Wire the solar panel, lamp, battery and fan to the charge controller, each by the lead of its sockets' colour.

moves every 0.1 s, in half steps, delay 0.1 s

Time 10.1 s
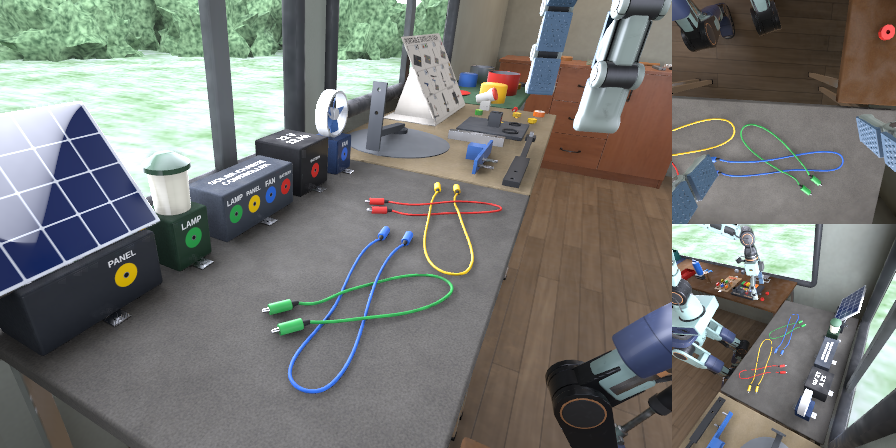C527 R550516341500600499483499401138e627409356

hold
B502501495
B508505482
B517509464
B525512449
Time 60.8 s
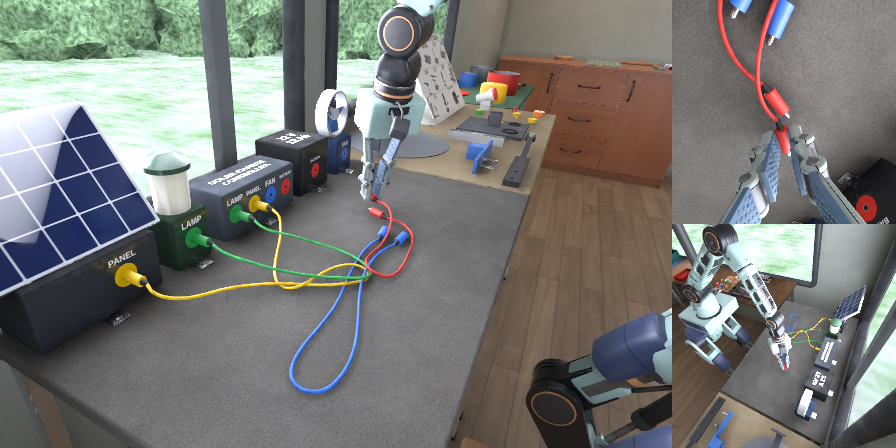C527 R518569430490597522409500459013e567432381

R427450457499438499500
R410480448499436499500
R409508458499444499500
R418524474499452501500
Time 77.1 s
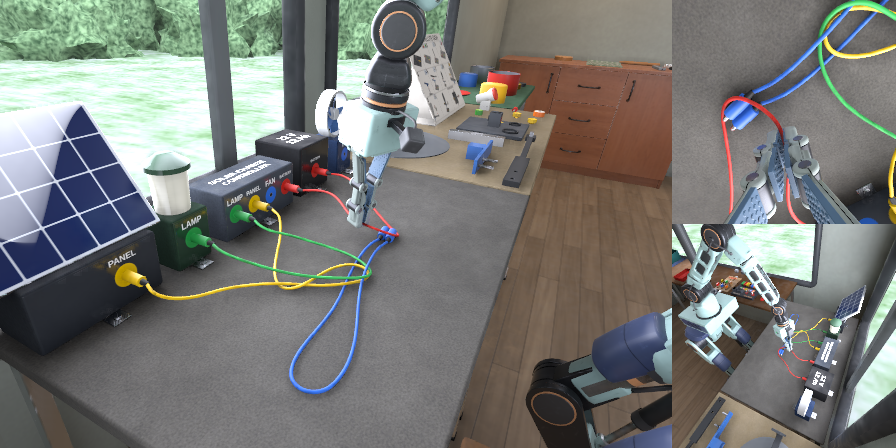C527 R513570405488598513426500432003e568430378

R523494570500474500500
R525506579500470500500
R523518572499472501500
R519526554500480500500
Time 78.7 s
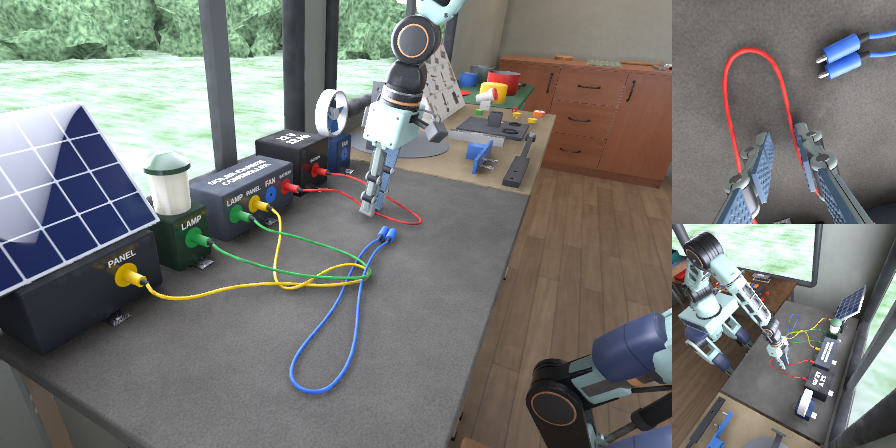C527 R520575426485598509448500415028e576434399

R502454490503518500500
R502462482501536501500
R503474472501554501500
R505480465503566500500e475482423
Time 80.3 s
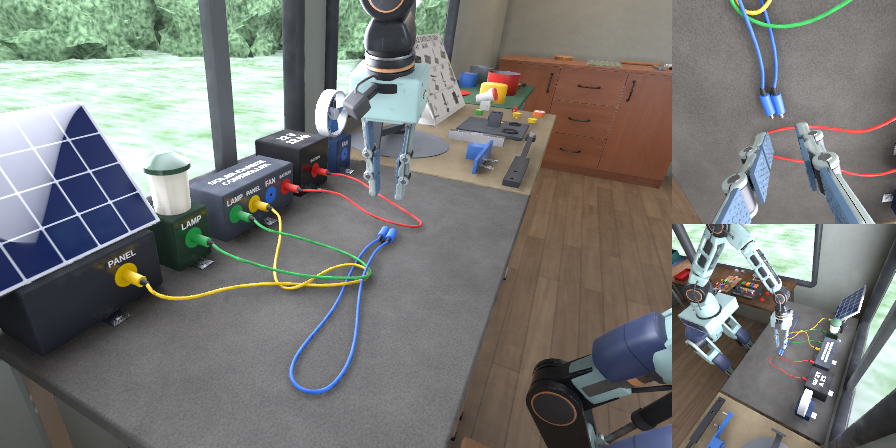C527 R523560405509597523406500535028e567428357

hold
hold
R507520510500504500491
R512542521499508501500
R514554526499508501500
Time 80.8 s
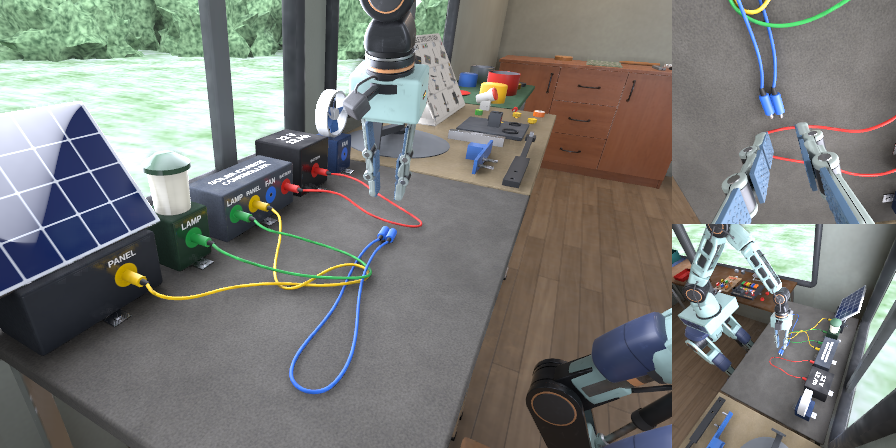C527 R524563407510597522407500537024e564430359

R511554523501506501500
R507550513501504501500
R503542503500502500500
R497528491
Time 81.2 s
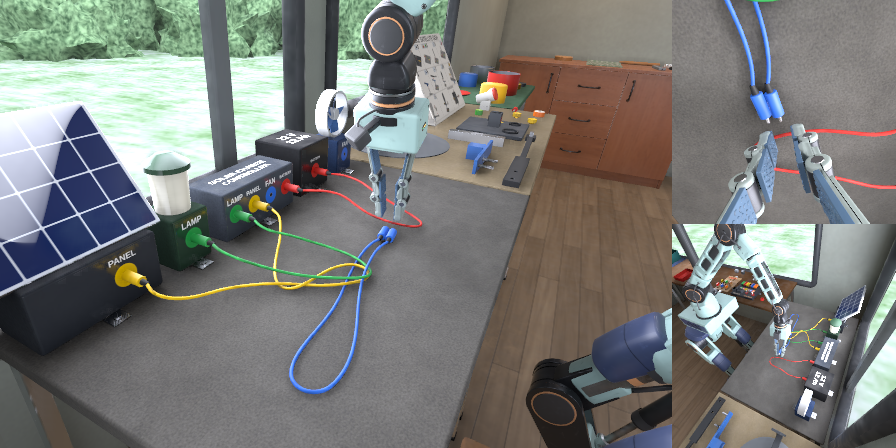C527 R526573410510597522409500541019e559435361

R492516480
R488506473
R488502473
R486500474
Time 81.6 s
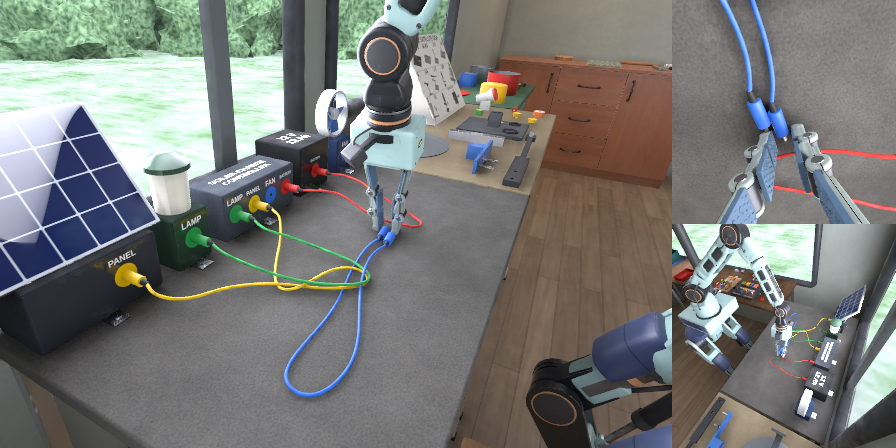C527 R524577406510597522409500541019e556438359

R488500476
R493500484
hold
hold
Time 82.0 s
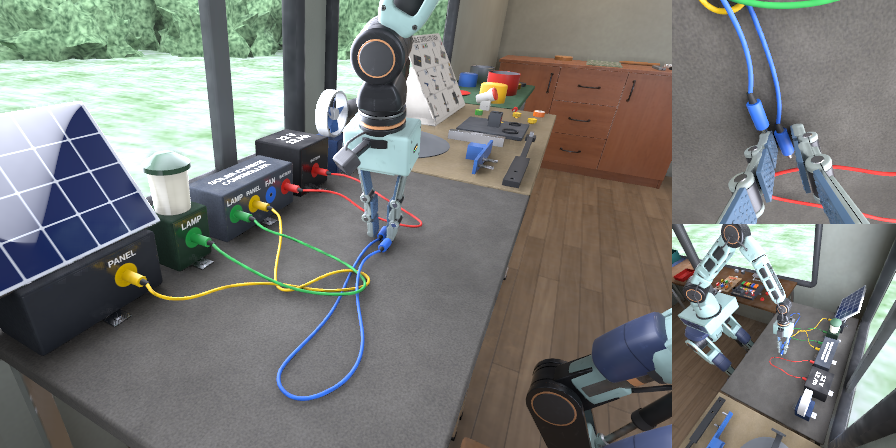C527 R522577402510597522409500541019e556438356

hold
hold
R500500500500500500492
hold
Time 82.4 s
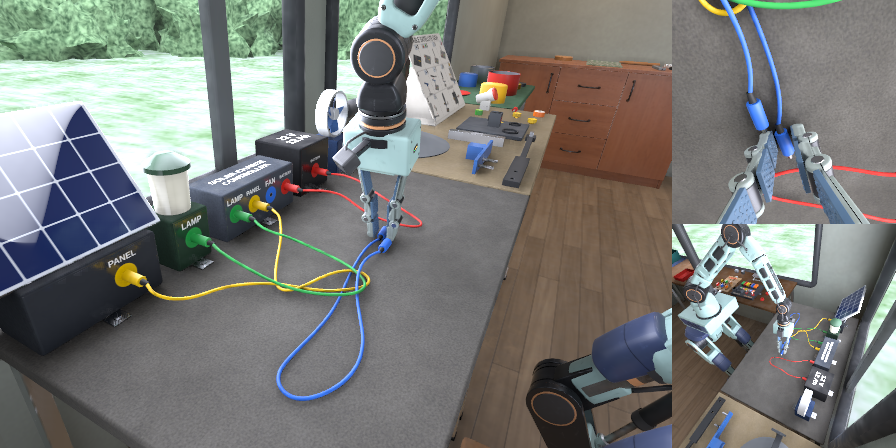C527 R522577402510597522409500541019e556438357

hold
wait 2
R500500500500500500497
hold
hold
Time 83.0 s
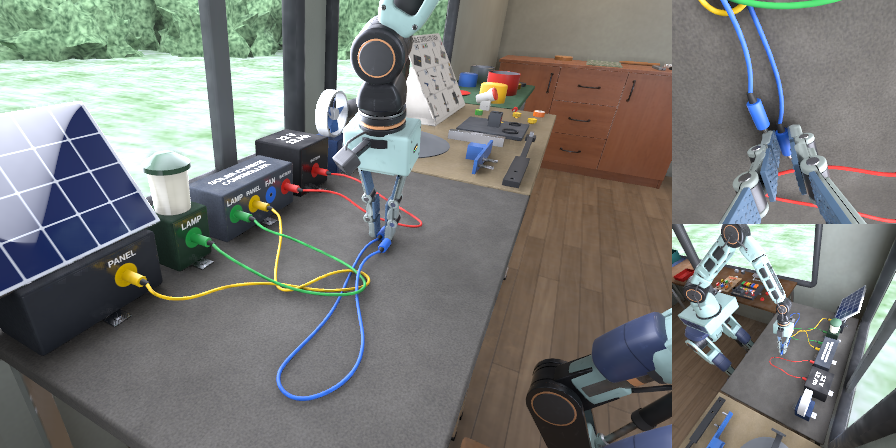C527 R522577402510597522409500541013e556438356

R496482501500486500493
R490464501500470500493
R484446504500456500494
R477440505500444500500
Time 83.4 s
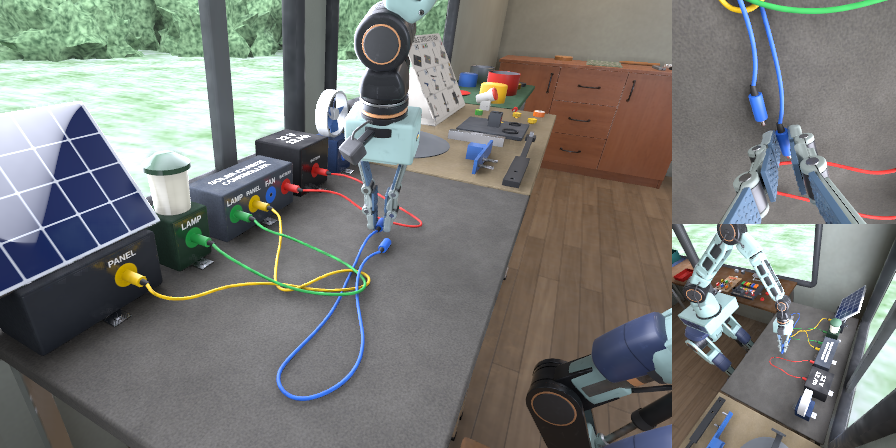C527 R520570403505597524403500522012e561433357

R466446505500434500500
R452456508499428499500
R435476511499426499500
R422492512500426500500
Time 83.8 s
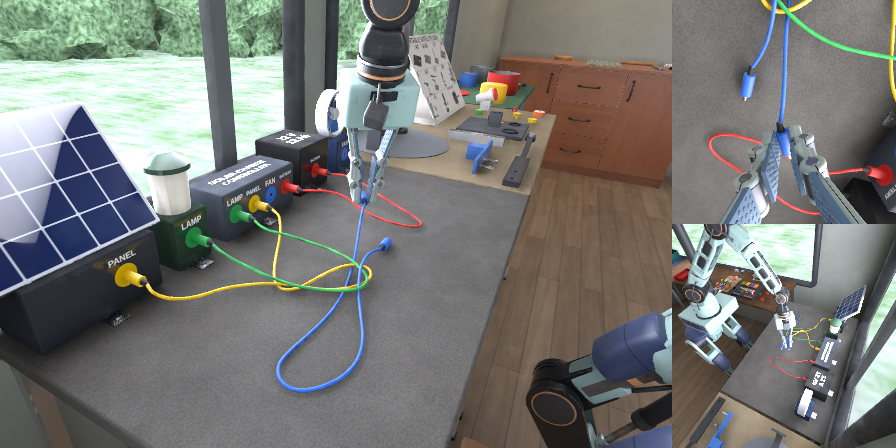C527 R510561404493597523404500471012e567428364

R418504513499426501500
R421510513499428501500
R431520518499436501500
R440528519499444501500
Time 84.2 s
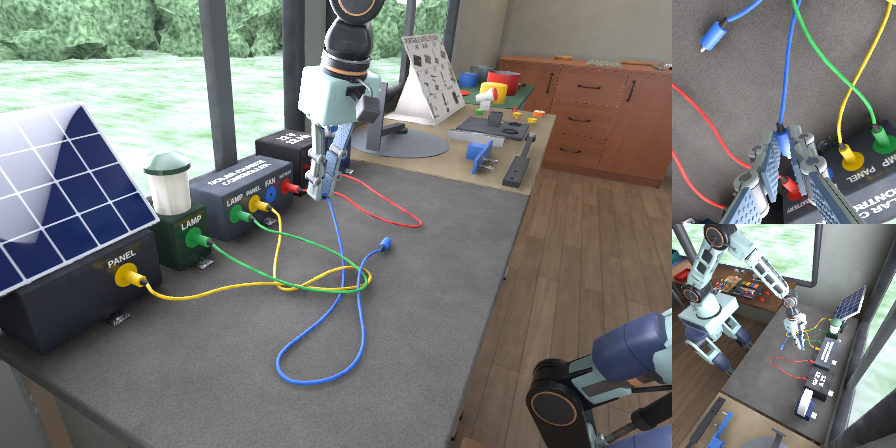C527 R493563407483597516432500427012e564433377

R455530519499456501500
R470526515500468503500
R484514507501482501500
R496504501e501506513
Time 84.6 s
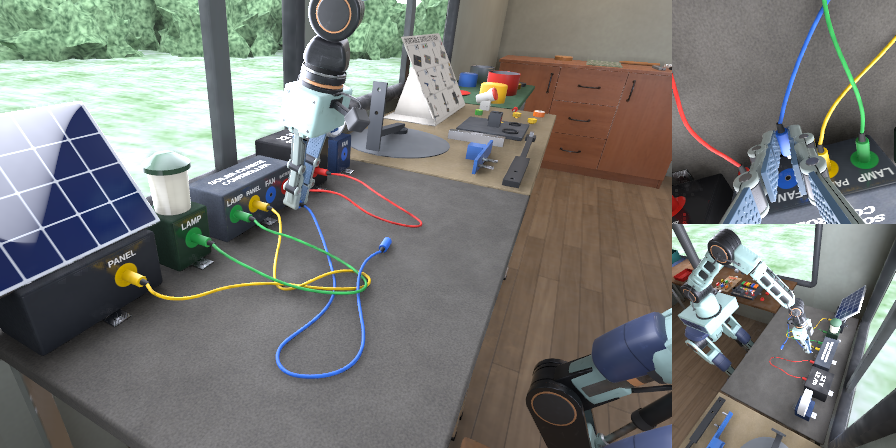C527 R486568410479597511452500412012e562439386

Re503502509
R501500501
hold
R499500501
R493500513
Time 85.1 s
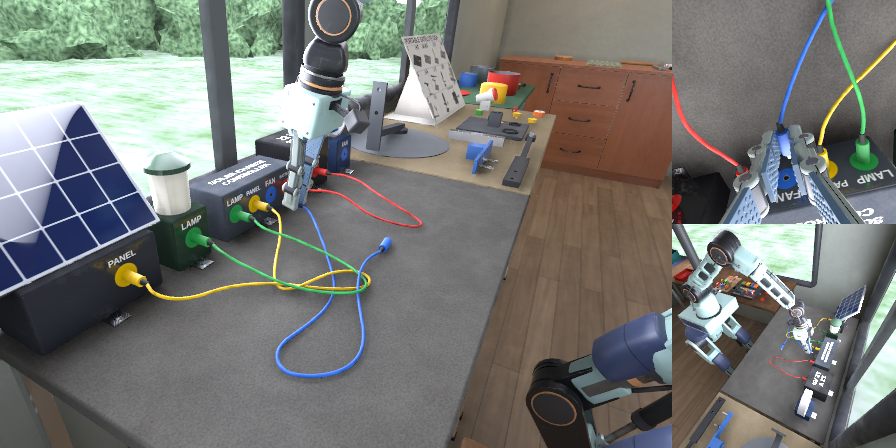C527 R486568410479597512452500412012e562440387

R487502524
R486502525497500500500
R486500522
R486500514
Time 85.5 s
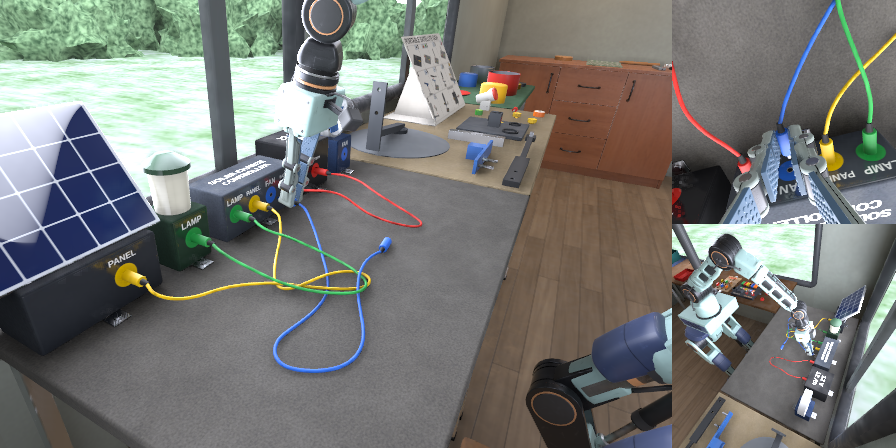C527 R483568415479597511452499412012e561443391

R487502510
R484500510501502501500
R483498508
R482496510503500503500
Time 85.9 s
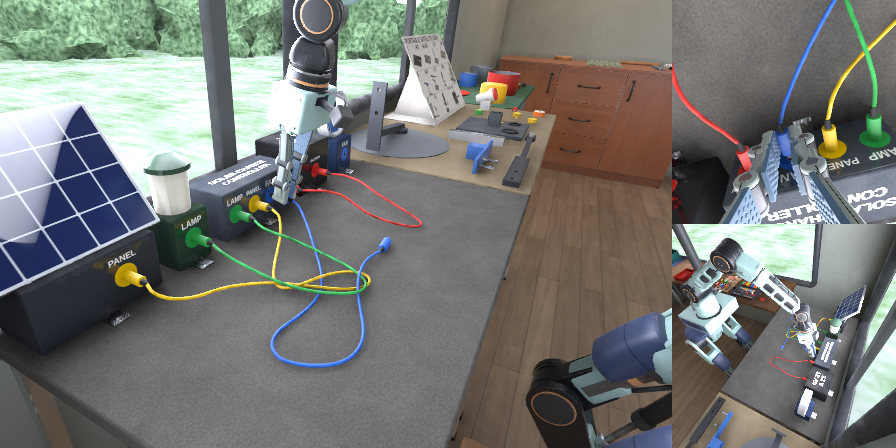C527 R481568417479597511452499413012e560445391

R477496514
R472496517504500507500
R469496519
R476496515
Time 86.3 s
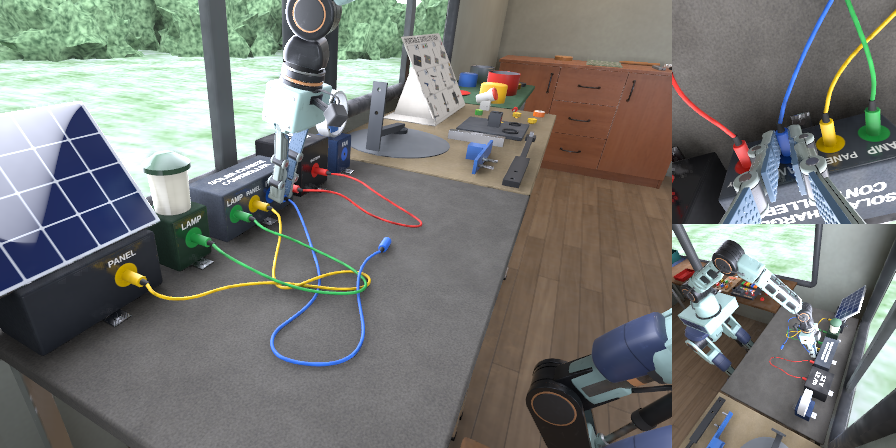C527 R479568418480597511452500412013e559447391

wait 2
R479496512
R480496511
R487498507503500506500
R496498501501500504500
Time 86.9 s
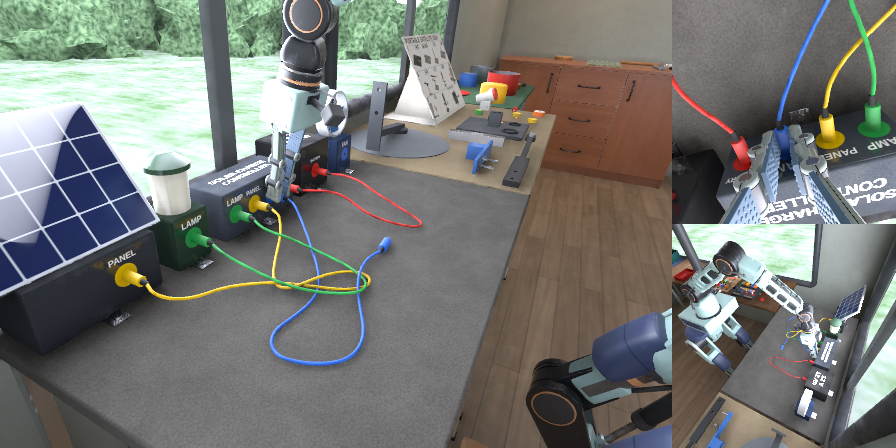C527 R478568418480597511452500412012e559447392

R500500500
R503500497500500500500
hold
R503500497
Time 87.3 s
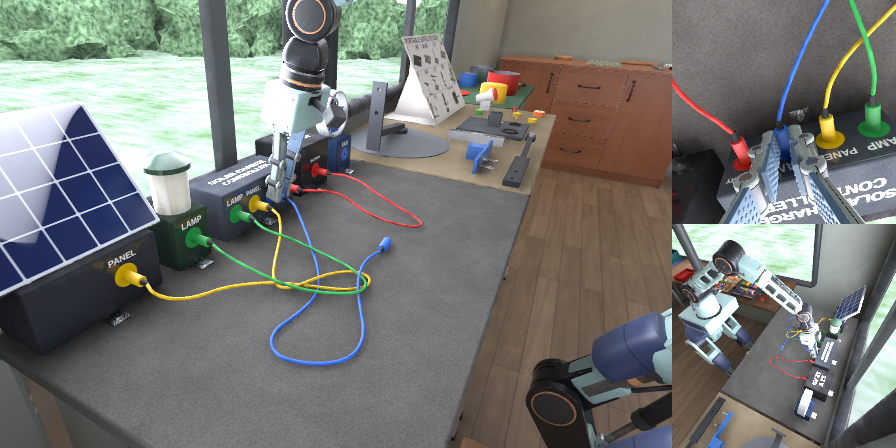C527 R478568418479597511452500412012e559446391

hold
hold
R503500497499500499510
R503500497499500499507
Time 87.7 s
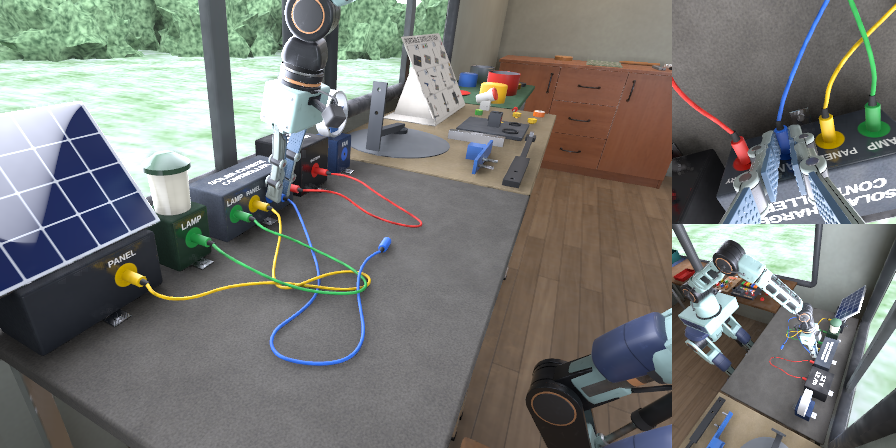C527 R478568418479597511452500412015e559446391

hold
hold
R504490499500500500509
R511470494
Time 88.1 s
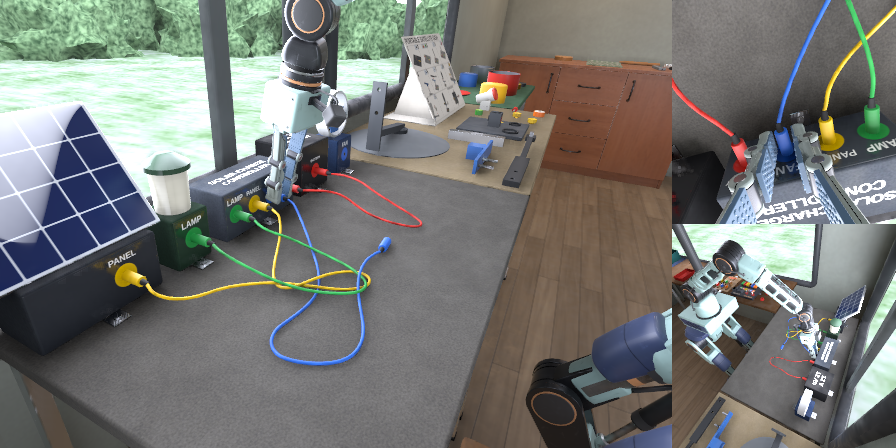C527 R479567417479597511452500412020e560445391

R521460488500510500500
R534464481500524500500
R551474469501544499500
R565484461501564499500
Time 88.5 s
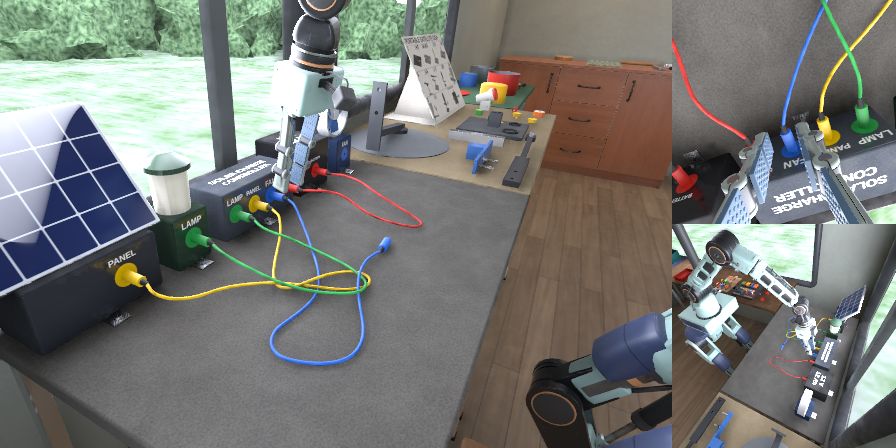C527 R486560413481597515437500423029e564436383

R574490456500576500500
R580494456500580500500
R584494454501584499500
R583494453501584499500
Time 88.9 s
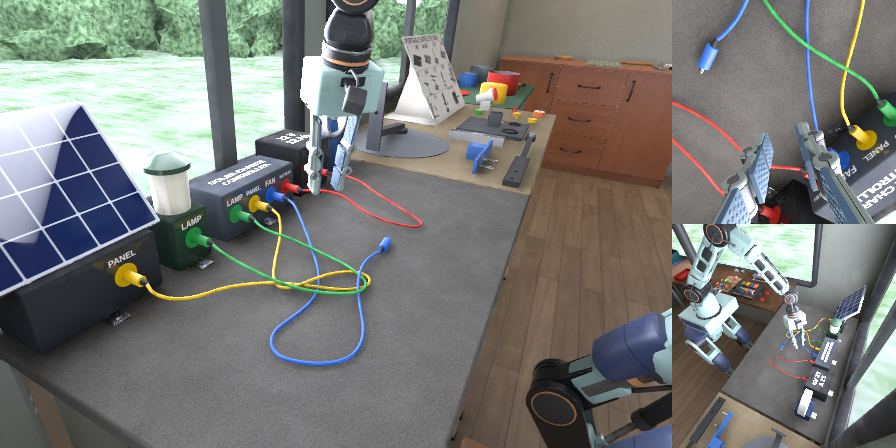C527 R501558405490597522407499464029e566430370

R578498454501580499500
R574502458500576497500
R561506465499562499500
R546510472500546500500
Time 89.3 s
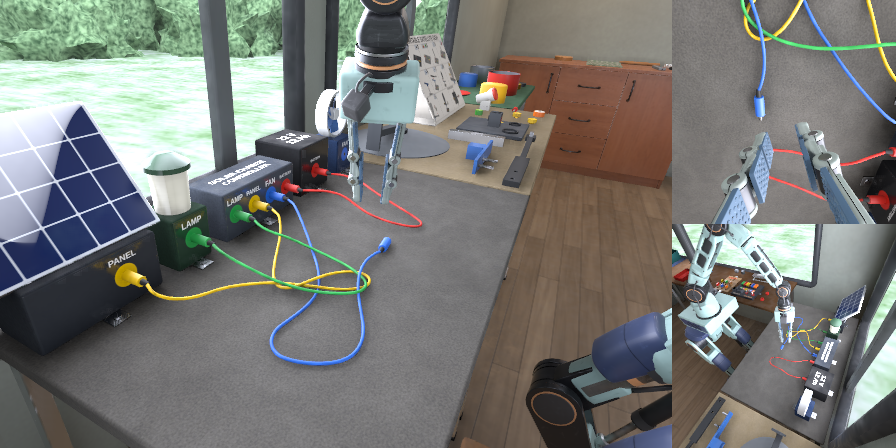C527 R519558395505597523403499525029e569426354

R528510483501528499500
R513506493500512497500
hold
hold
